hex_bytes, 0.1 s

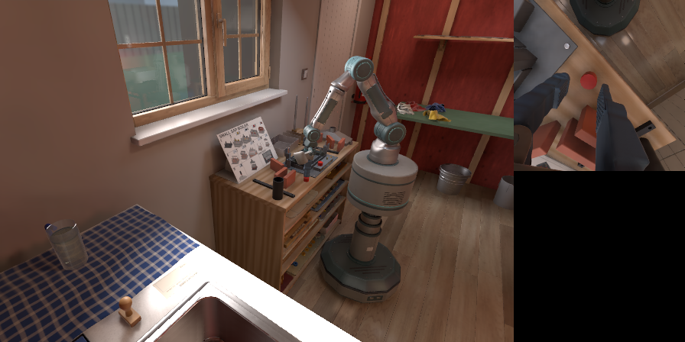R 290 767 1367, -1 100 0, -12 0 -99, 48. Base. Camera 822, 0 48 88, 100 -1 0

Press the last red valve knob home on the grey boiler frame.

80080080080080080076F800800800
